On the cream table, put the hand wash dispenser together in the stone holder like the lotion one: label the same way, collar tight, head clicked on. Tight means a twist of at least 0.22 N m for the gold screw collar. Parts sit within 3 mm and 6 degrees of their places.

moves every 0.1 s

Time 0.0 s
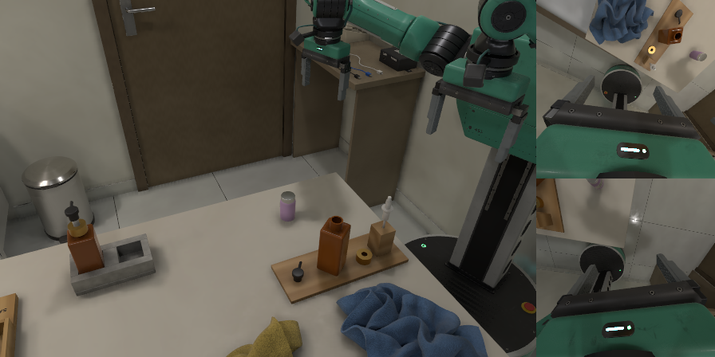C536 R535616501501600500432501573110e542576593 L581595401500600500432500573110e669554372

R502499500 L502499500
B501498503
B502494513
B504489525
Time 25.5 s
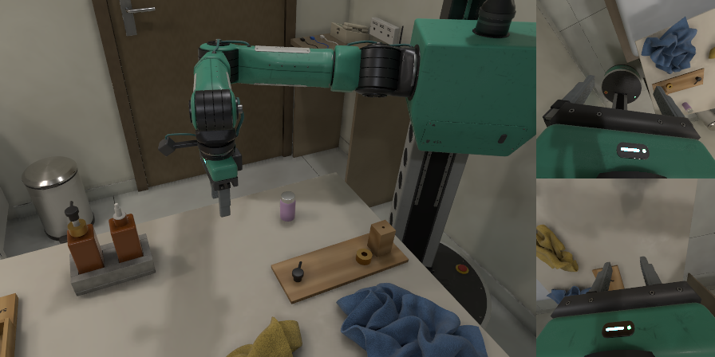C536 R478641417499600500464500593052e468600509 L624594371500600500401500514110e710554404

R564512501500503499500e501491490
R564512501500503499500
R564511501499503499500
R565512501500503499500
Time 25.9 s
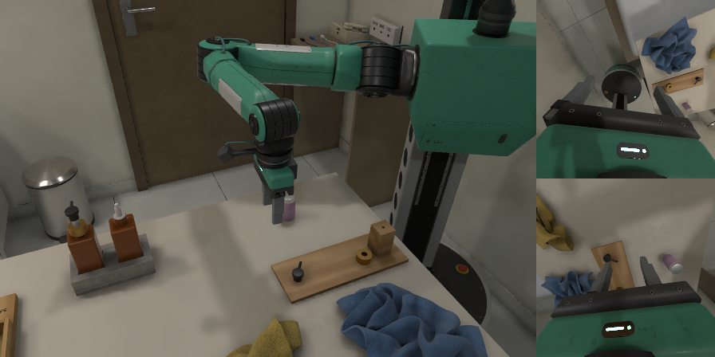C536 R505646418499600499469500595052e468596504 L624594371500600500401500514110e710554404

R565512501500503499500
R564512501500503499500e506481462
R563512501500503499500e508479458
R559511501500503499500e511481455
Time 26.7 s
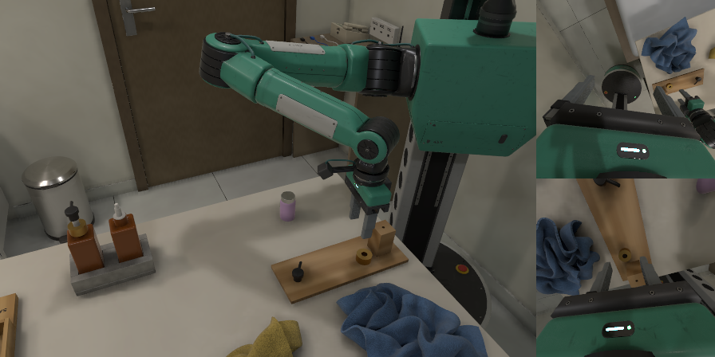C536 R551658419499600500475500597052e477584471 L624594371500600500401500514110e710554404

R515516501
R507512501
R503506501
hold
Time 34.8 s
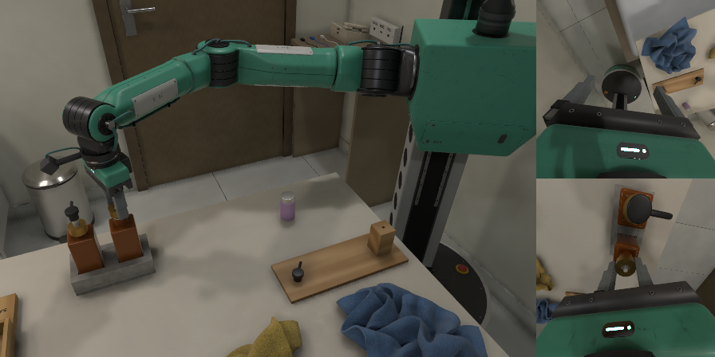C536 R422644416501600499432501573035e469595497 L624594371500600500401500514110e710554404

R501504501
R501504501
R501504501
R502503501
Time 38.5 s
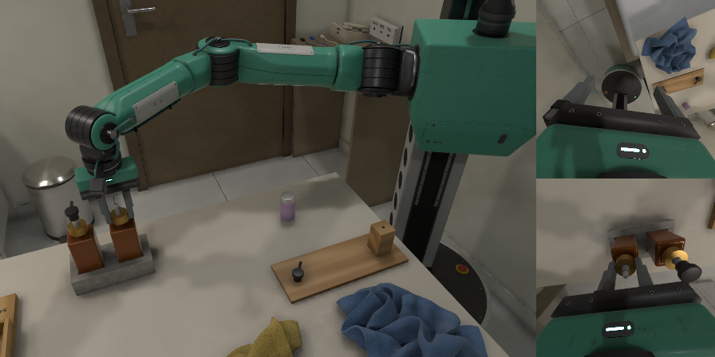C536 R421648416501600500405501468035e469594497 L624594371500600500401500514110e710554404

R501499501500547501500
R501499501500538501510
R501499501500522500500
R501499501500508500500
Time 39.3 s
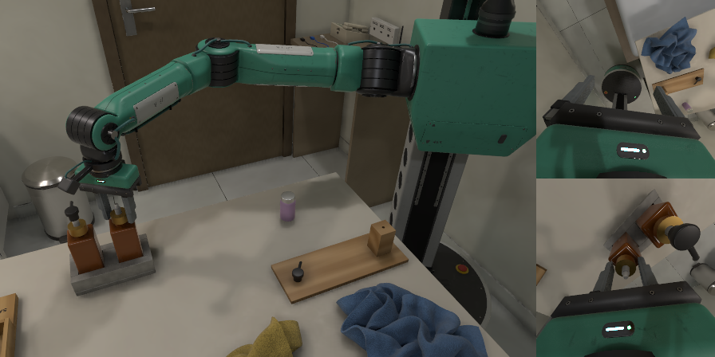C536 R422649416501600500401501514045e469594497 L624594371500600500401500514110e710554404

R501499500500456500500
R501499501499448500500
R501498501499445500500
R501498501500444500500
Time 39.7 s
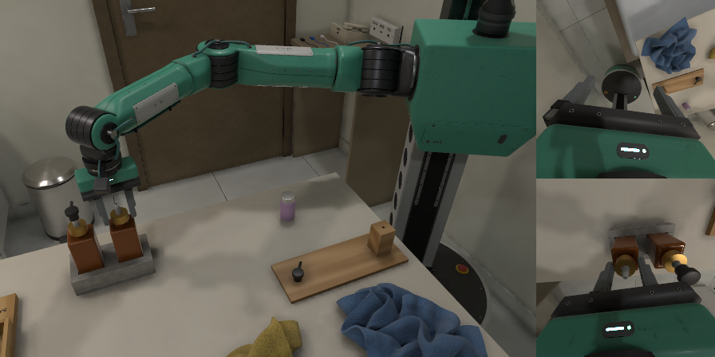C536 R421649416501600499417501444045e469595497 L624594371500600500401500514110e710554404

R501499500500445500500
R502499500500444500500
R502499501500444500500e501498498
R501498501500444500500
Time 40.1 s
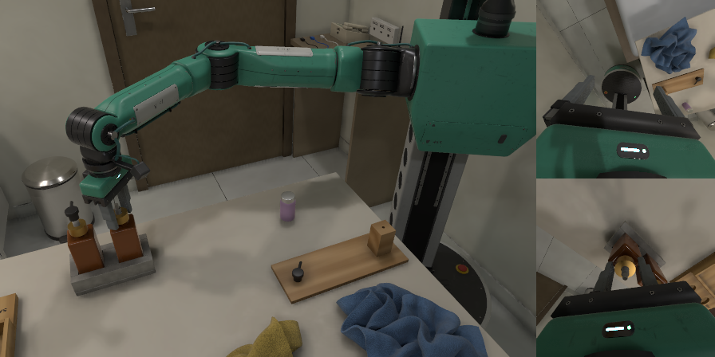C536 R421649416501600500485500401045e469595497 L624594371500600500401500514110e710554404

R501497501499444500500
R502498501500446499500
R501499502500452500500
R501499501500460500480e501497497
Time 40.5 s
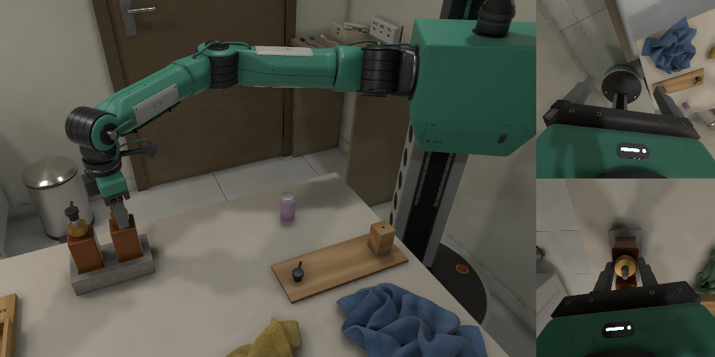C536 R421649416501600500559499420045e469596497 L624594371500600500401500514110e710554404

R501498501500476500500
hold
R502498501
hold
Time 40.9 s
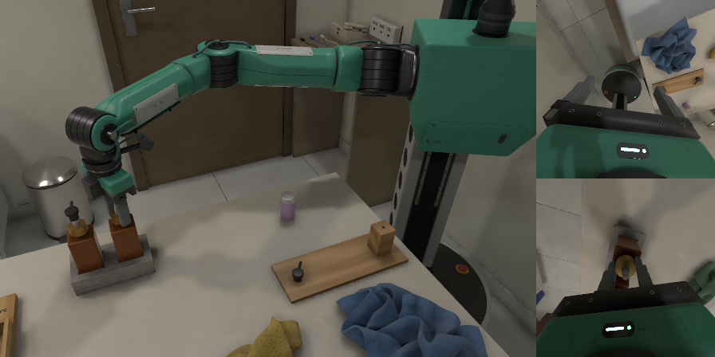C536 R421649416501600500575499434034e469595497 L624594371500600500401500514110e710554404

hold
hold
hold
R501498501500516500500
R501498501500533500500
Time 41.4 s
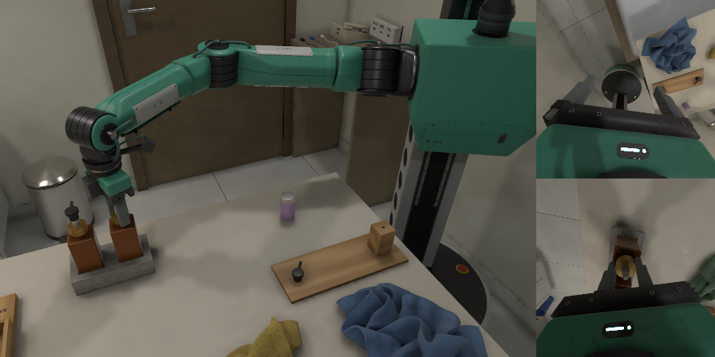C536 R421649416501600500563499423034e469595497 L624594371500600500401500514110e710554404

R501498501500545500500
R502498501500552501500
R502499501500556501500
R501499501500556501500e501496497
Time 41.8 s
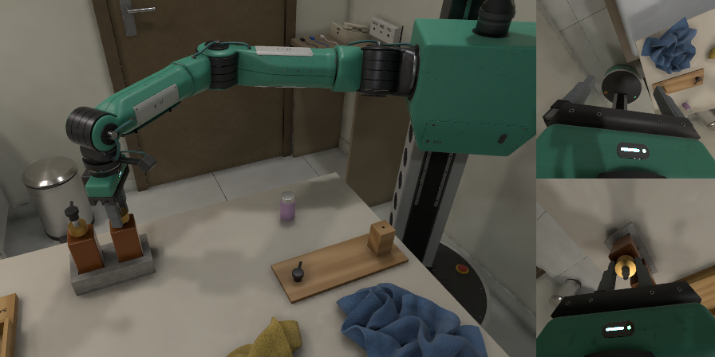C536 R422649416501600500491500400034e469596497 L624594371500600500401500514110e710554404

R501498501500555500500
R501498501500556501500
R501499501500556501500
R501499501500556501500
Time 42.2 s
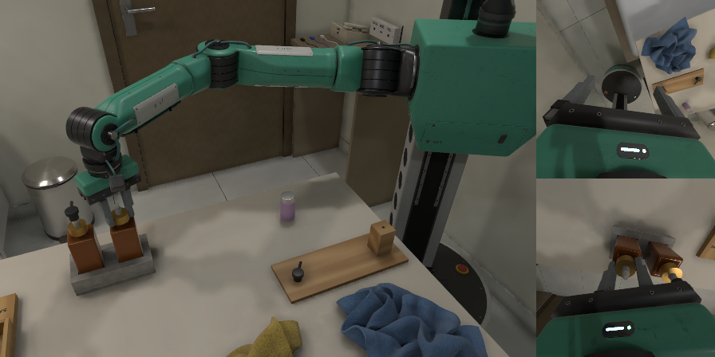C536 R422649416501600500421501439034e469595497 L624594371500600500401500514110e710554404

R501498501500556500500
R501498501500554500500e501496497
R501498501500549501500
R501498501501540501510
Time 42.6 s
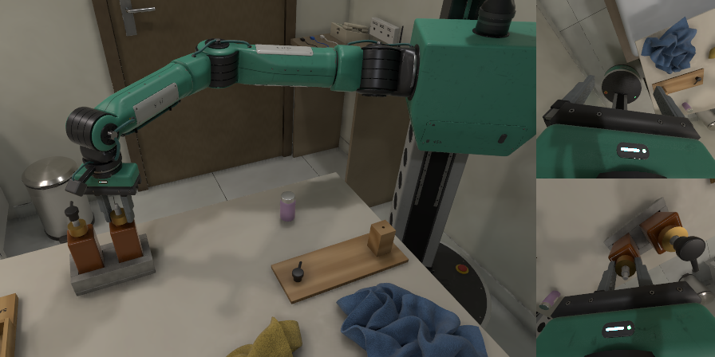C536 R422649416501600499400501510034e469595497 L624594371500600500401500514110e710554404

R501498501501524500500
hold
hold
R501499501500497501500
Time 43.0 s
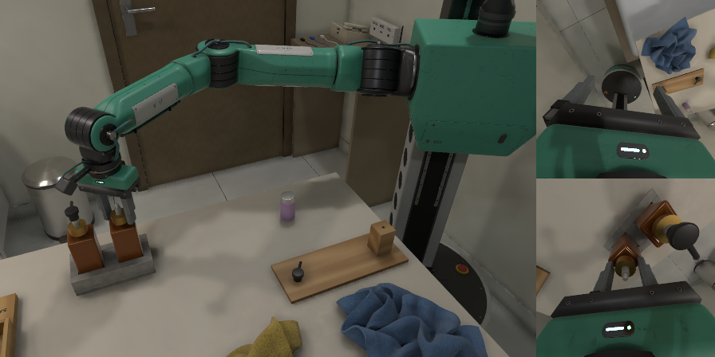C536 R421649416502600500403502523044e469595496 L624594371500600500401500514110e710554404

R501499501499484501500
R502498501499468500500
R502498501500456500500
R501498501500448500500
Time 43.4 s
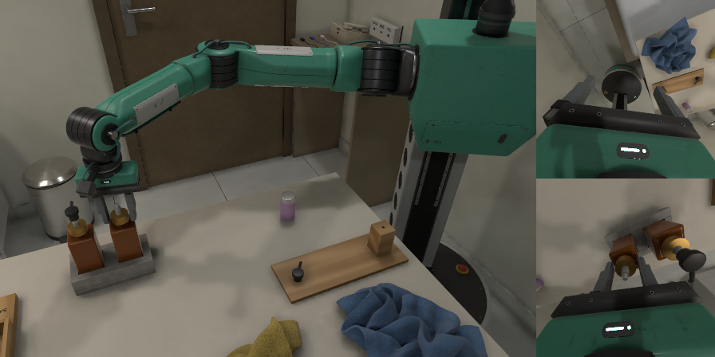C536 R422649416501600500404501472044e469595497 L624594371500600500401500514110e710554404

R501498501500445500500
R501499501500445500500e501498497
R502499501500444500500
R502498501500444500500
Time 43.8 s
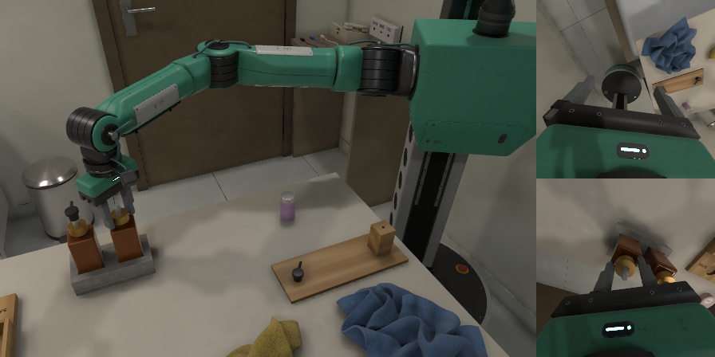C536 R422649416501600500455500411044e469595497 L624594371500600500401500514110e710554404

R501498501500444499500
R501498501500444499500
R501498501499445500500e500498497
R501499501499444500500
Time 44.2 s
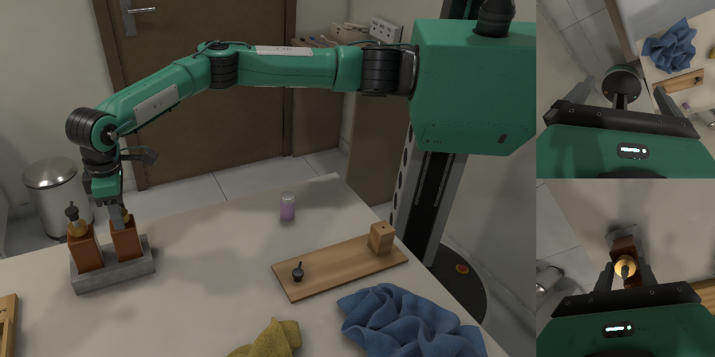C536 R421649416501600500536499407044e469595497 L624594371500600500401500514110e710554404

R501498501499444500500
R502499501500444500500
R502498501500444500500
R501498501500445500500e501498497
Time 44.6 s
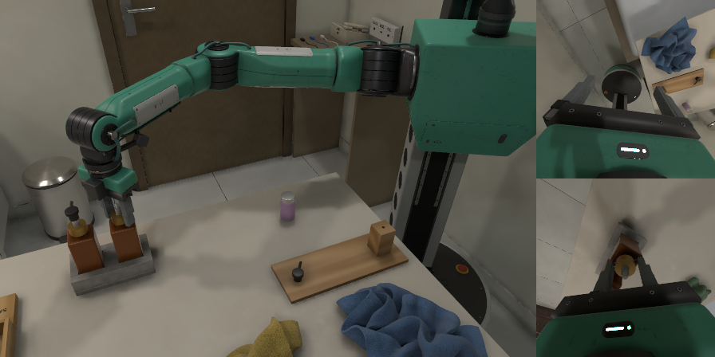C536 R422649416501600500593499464044e469596497 L624594371500600500401500514110e710554404

R501498501500445500500
R501498501499444500500
R501499501499444499500
R501499502500444500500
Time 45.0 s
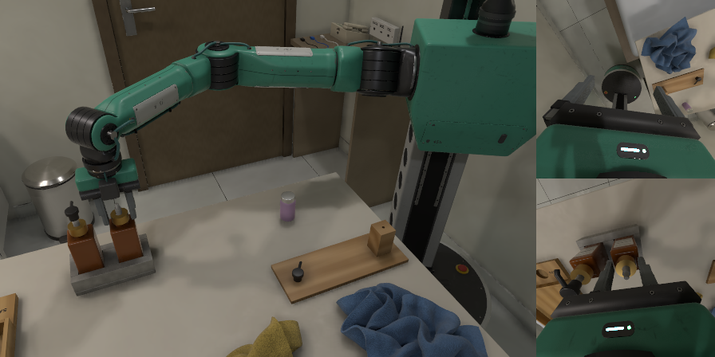C536 R421649416501600499590499544044e469596497 L624594371500600500401500514110e710554404

R502498501500445500500e501497497
R502498501500445500500
R501498500500445500500
R501499501500445500500
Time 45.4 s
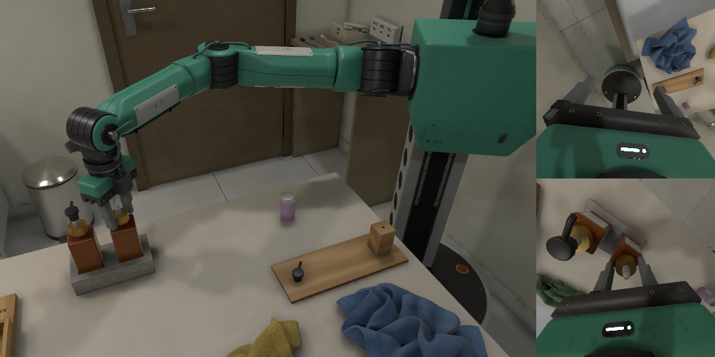C536 R422649416501600500529500596044e469596497 L624594371500600500401500514110e710554404

R501498501500451500500
R501498501500460500500
R501499501500476500500
hold
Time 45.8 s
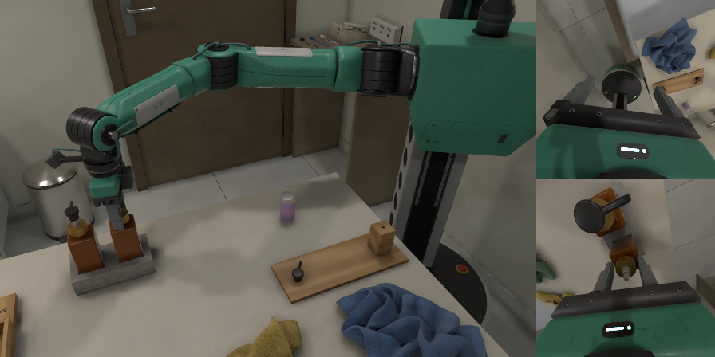C536 R421649416501600500481500598044e469596497 L624594371500600500401500514110e710554404

R502498501
R502498501500501500480
hold
R501498501500500500500
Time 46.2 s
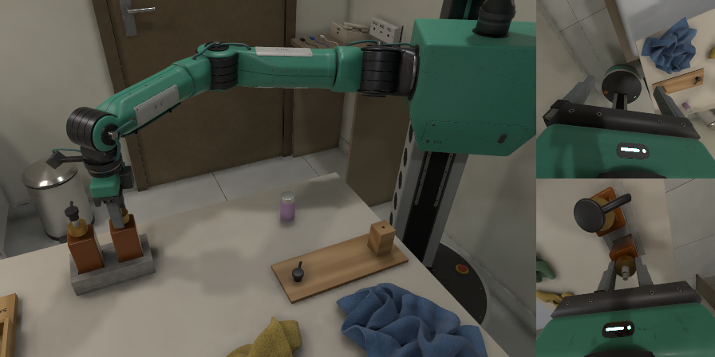C536 R421649416501600500481500598035e469597497 L624594371500600500401500514110e710554404

hold
hold
hold
R501498501500516500500e501496496
R501498501500533500500
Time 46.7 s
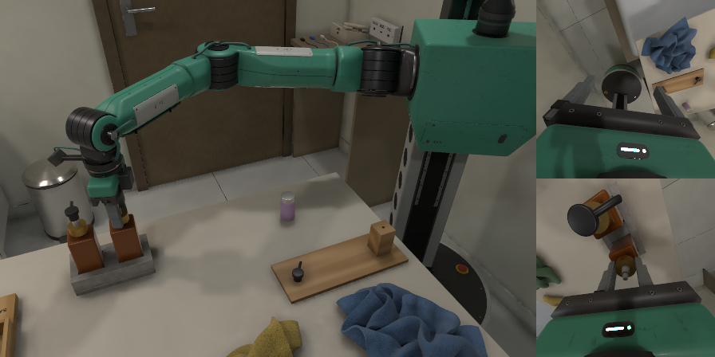C536 R421649416501600500497500600035e469596497 L624594371500600500401500514110e710554404

R501498501500545500500
R502499501500552501500
R502499501500555501500
R501498501500555500500e501496496
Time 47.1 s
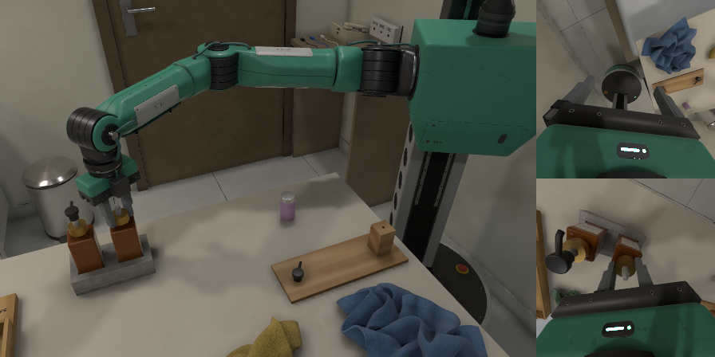C536 R422649416501600500567500574035e469596497 L624594371500600500401500514110e710554404

R501498501500555500500
R501498501500556500500
R502499501500556501500
R502499501500555501500
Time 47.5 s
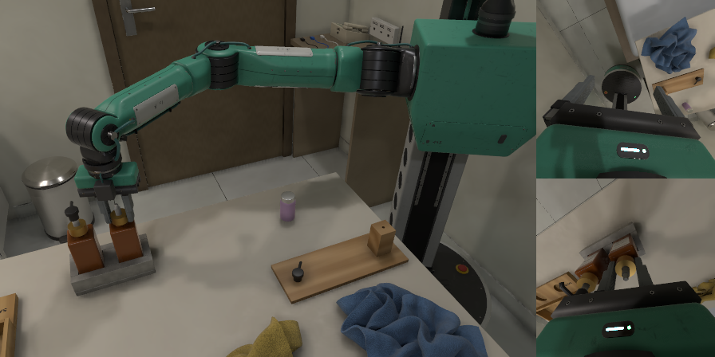C536 R422649416501600500600499501035e469596497 L624594371500600500401500514110e710554404

R501498501500555500500
R501498501500556500500e500497494
R501499501500556500500
R502499501500555501500
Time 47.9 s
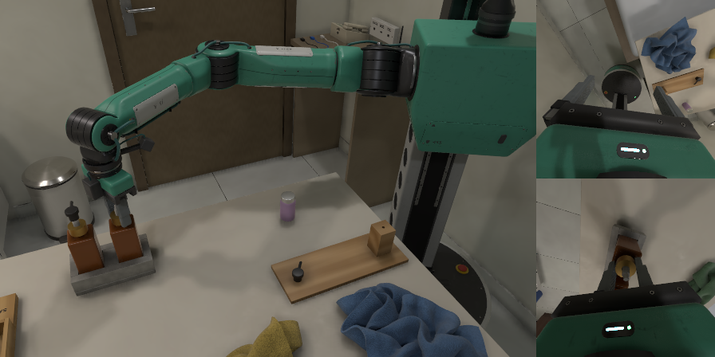C536 R421649416501600499569499427035e469596497 L624594371500600500401500514110e710554404

R501499501500556500500
R501498501501556500500
R501498501501555500500e501497495
R502499501501555501500
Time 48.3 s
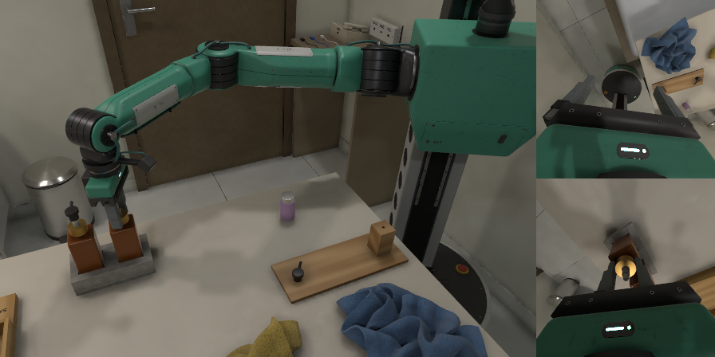C536 R421649416501600500493500400035e469596497 L624594371500600500401500514110e710554404

R502499501500556501500
R501499502500553500500
R501498501500541500500e501497496
R501498501500528500500
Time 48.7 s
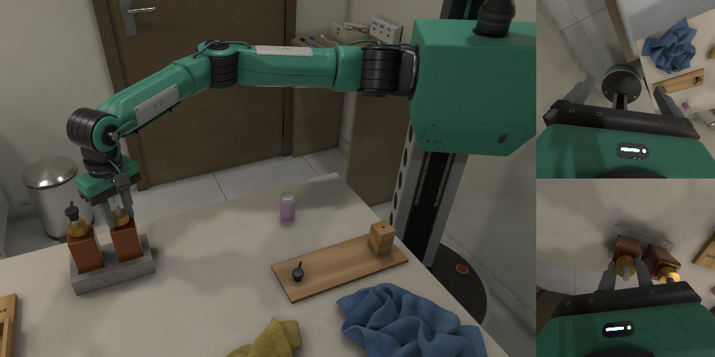C536 R421650416501600499432500427035e469595497 L624594371500600500401500514110e710554404

R501498501500522500500
R501498501500520500500
R502498501500520500500
R502498501500520500500
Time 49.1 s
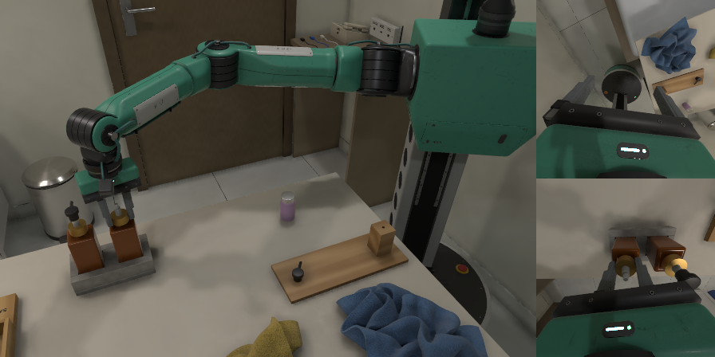C536 R421650416501600499413501451035e469595497 L624594371500600500401500514110e710554404

R502498501500520500500
R501498501500520500500
R501498501500520500500
R501498501500519500500
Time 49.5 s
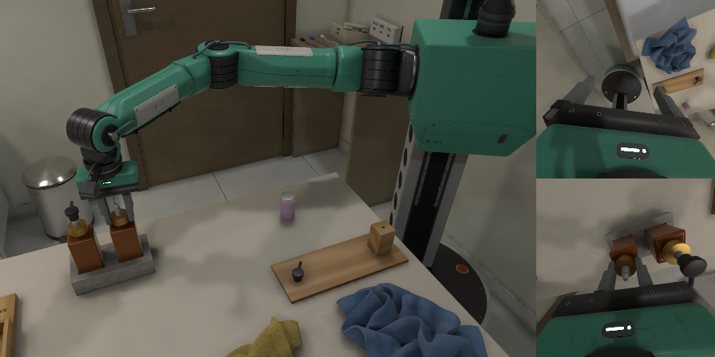C536 R421650416501600499403501478035e469596497 L624594371500600500401500514110e710554404

R501498501500497500500
hold
hold
hold
hold
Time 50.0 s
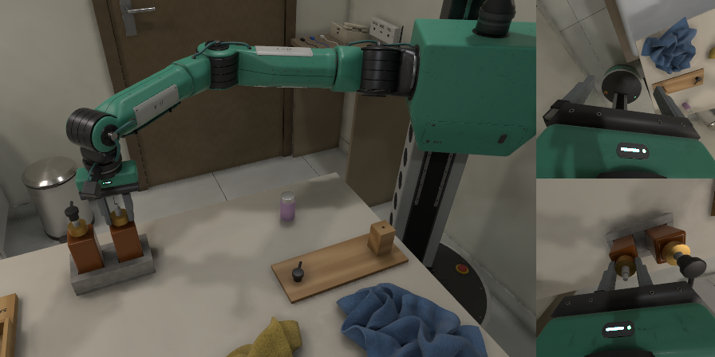C536 R421650416501600499404501472034e469596497 L624594371500600500401500514110e710554404

R501498501500505500500
R501498501500511500500
R502499501500509500500
hold
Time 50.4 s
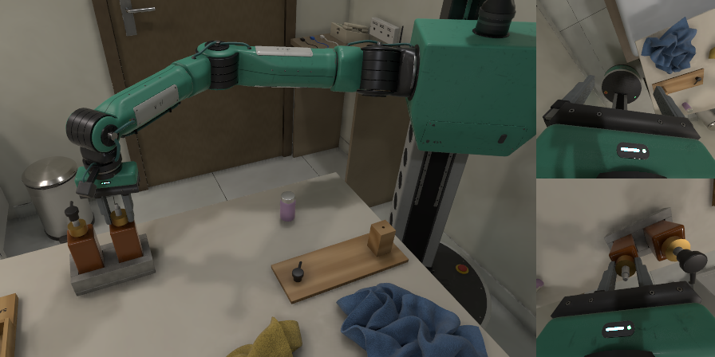C536 R422650416501600499402501482034e469596497 L624594371500600500401500514110e710554404

hold
hold
R501498501500503500500
R501498501500505500500
R501498501500504500500
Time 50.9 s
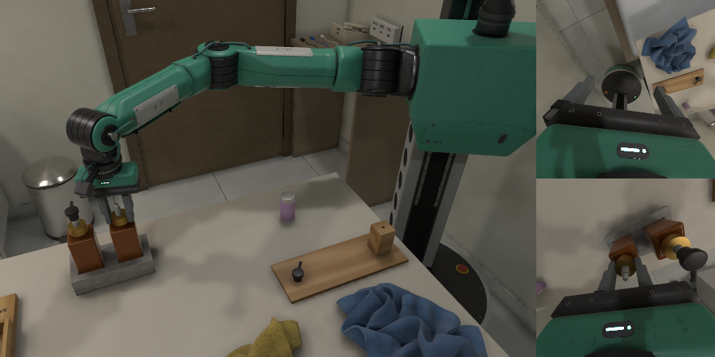C536 R421650416501600499401501486034e469596497 L624594371500600500401500514110e710554404

hold
hold
R501498501500502500514
hold
hold
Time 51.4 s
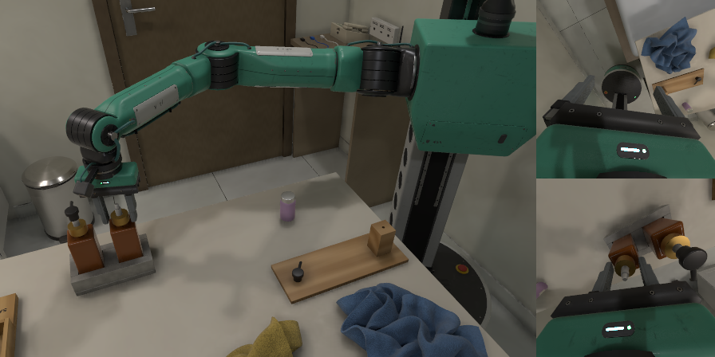C536 R421650416501600499401501487048e469596497 L624594371500600500401500514110e710554404

hold
R502492501
R502479501
R503467500500499500500
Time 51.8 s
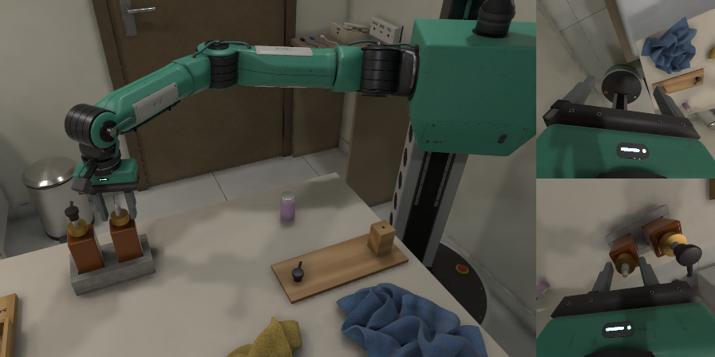C536 R421646416501600499401501488048e469595497 L624594371500600500401500514110e710554404

R506460500
R515466499500495500496
R529482498500488500500
R538497496500480500500
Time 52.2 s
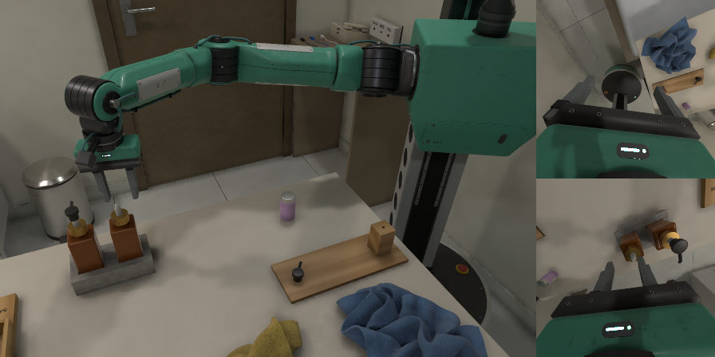C536 R428633415501600499402501479044e469594498 L624594371500600500401500514110e710554404

R540507496500472500500
R540511496500467500500e499504507
R540513496500465499500e500501507
R541512496500464499500
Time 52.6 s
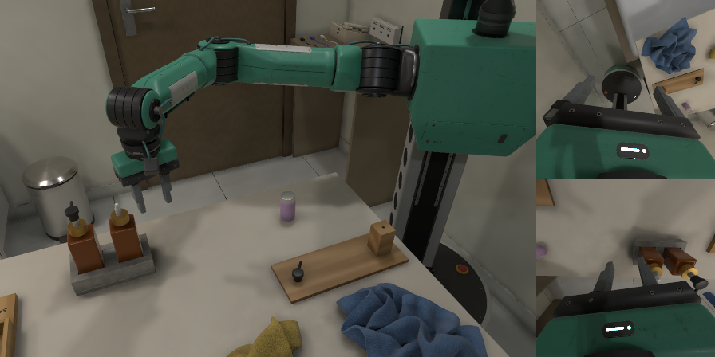C536 R445638413501600500422501437044e468596503 L624594371500600500401500514110e710554404

R540512496500464499500
R540513496500464499500
R540513496500464499500
R540512496500464500500
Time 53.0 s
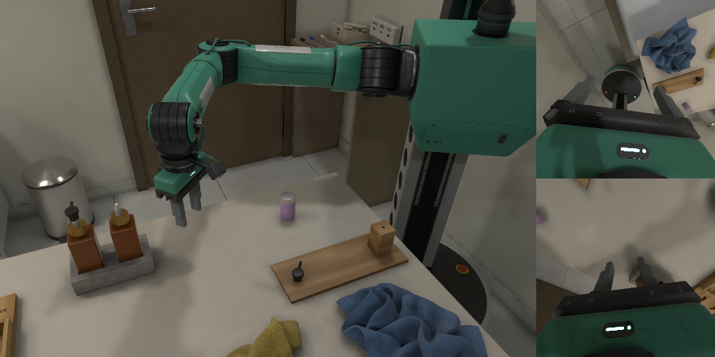C536 R461644411501600501465501406044e468597504 L624594371500600500401500514110e710554404

R541512496499464500500
R540511496499464499500
R540512496500464499500
R540512496500464500500
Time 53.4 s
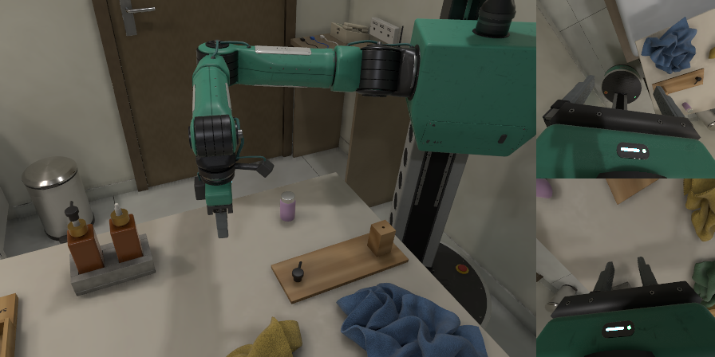C536 R479650410501600501519500402044e468598502 L624594371500600500401500514110e710554404

R540512496500464500500e501495487
R539512496500465500500e501493486
R539512495499466500500e502493483
R540513496499470500500
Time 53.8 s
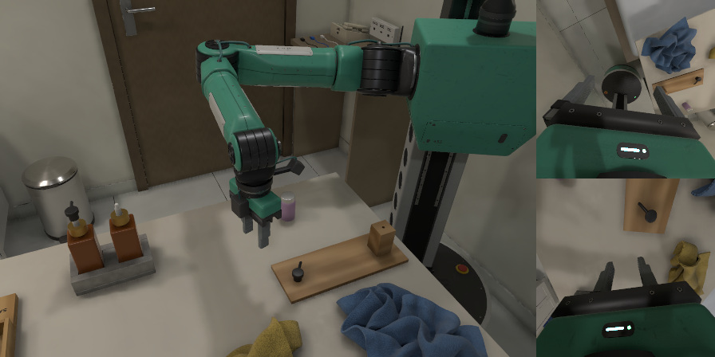C536 R495656408500600500566500425044e469595497 L624594371500600500401500514110e710554404

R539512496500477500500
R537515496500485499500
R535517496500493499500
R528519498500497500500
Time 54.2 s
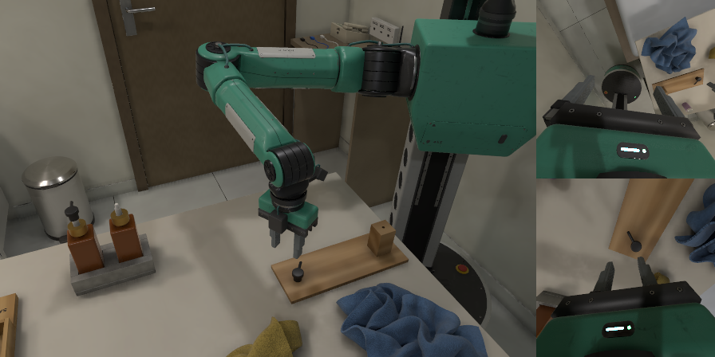C536 R511663406500600501582500443044e470594489 L624594371500600500401500514110e710554404

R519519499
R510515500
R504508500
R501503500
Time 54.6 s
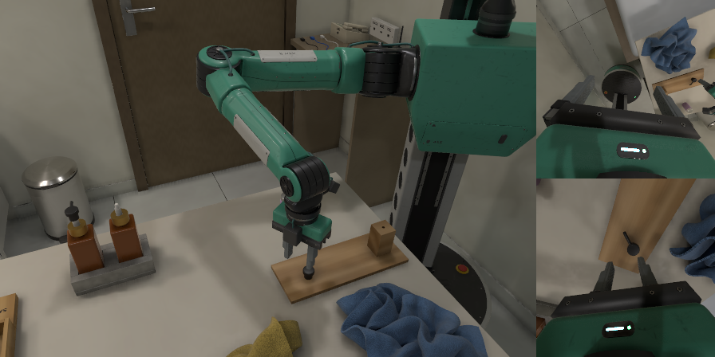C536 R516670405500600501583500444044e471595485 L624594371500600500401500514110e710554404

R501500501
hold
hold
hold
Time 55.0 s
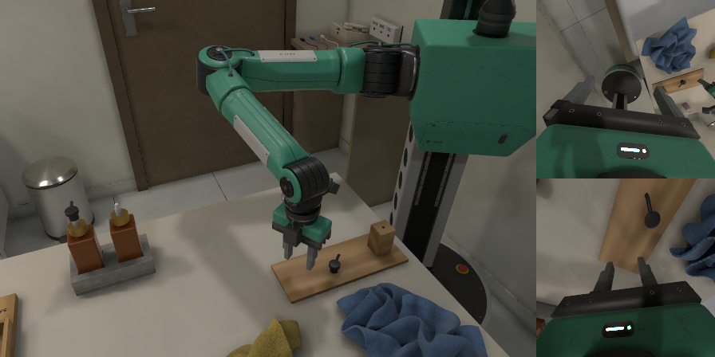C536 R516670405500600501583500444044e471595485 L624594371500600500401500514110e710554404

R511499502e502496493
R522500504499500500500e502495491
R528503506e504496486
R527506506
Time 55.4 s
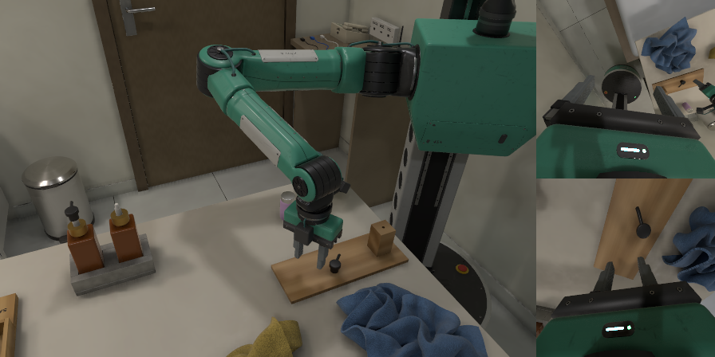C536 R523671407500600500583500444044e472594482 L624594371500600500401500514110e710554404

R520514504500500499500
R511520502
R505519502
R502514502
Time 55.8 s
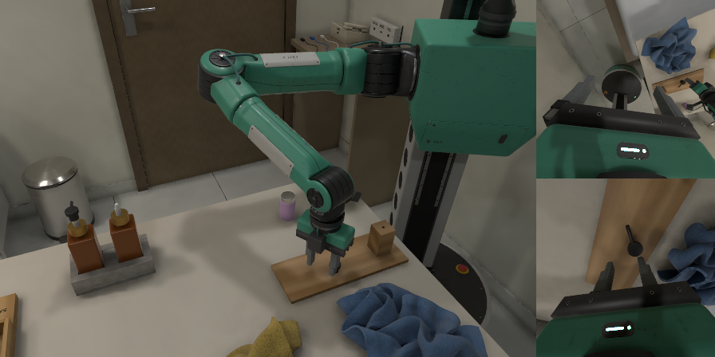C536 R529678408501600500583499444044e473595477 L624595371500600500401500514110e710554404

R501507501
hold
hold
R501499501500500500469
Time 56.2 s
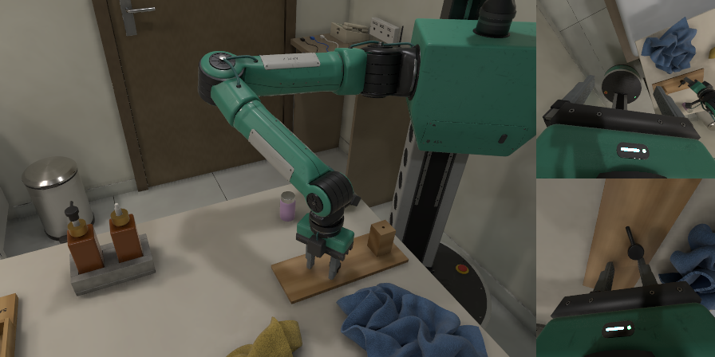C536 R529680408501600500583499444044e473596477 L624594371500600500401500514110e710554404

hold
hold
hold
hold
hold
